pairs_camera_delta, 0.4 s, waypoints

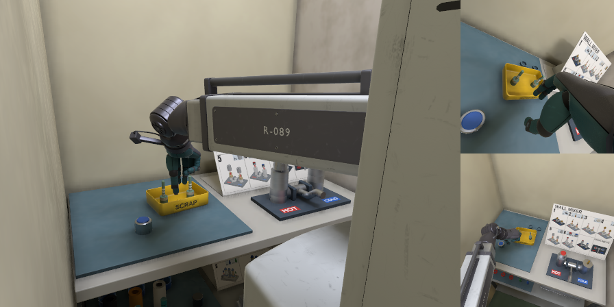R -136 81 843, -1 96 29, 7 -28 96, 49, tips 15 15 122, 24 79 123, 7 80 122, -8 32 79, -18 32 71. Base. Camera 433, 2 -96 -28

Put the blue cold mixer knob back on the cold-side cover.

position x=-87 y=+41 z=-44 rotation rx=-0.1 ry=-0.5 rz=+0.5 grip=+1 thumb thumb_x=+0 thumb_y=+0 thumb_z=+0 index index_x=+0 index_y=+0 index_z=+0 middle middle_x=+0 middle_y=-1 middle_z=+0 ring ring_x=+0 ring_y=+0 ring_z=-1 little little_x=+0 little_y=+0 little_z=+0
